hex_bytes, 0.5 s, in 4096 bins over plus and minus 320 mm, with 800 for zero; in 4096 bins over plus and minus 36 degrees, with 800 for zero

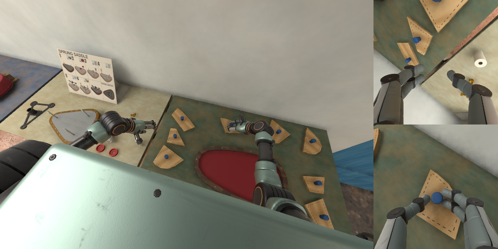R 286 739 431, -33 76 56, 87 0 50, 21, tips 0 -19 145, 12 19 146, -12 19 146. L -202 627 339, 28 89 37, -90 38 -23, 44, tips 0 31 146, 12 -30 147, -12 -30 147. Base. Camera 776, 0 86 51, 100 0 0

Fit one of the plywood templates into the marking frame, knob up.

7FF803800800800800FF78008767D08007AC7E48007A97E2800800800800800800A6A800800800800800800800800800800800800
